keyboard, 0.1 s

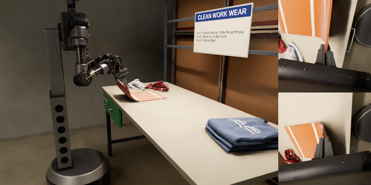R -112 369 1728, 32 94 14, -86 35 -38, 3. L -207 370 1973, 34 94 6, -93 34 -15, 3. Base. Camera 1340, 0 24 97, 100 1 0

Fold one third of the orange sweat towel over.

R> a10 f4 s4 k1 j1 x3 L> a10 f4 s3 j1 x3
